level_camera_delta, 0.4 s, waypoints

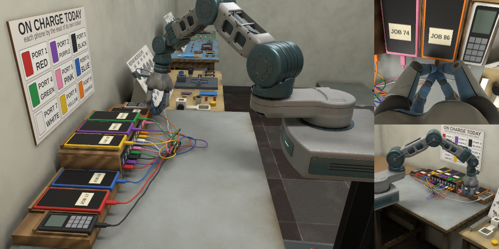R -124 478 1156, -15 99 -8, 67 16 72, 0, tips 0 -13 158, 15 0 157, 0 5 155, -11 0 155. Base. Camera 530, 0 42 91, 100 0 0

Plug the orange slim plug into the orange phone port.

R495502500500499509500t500525483i465500474m500469475r531500477 B500500500
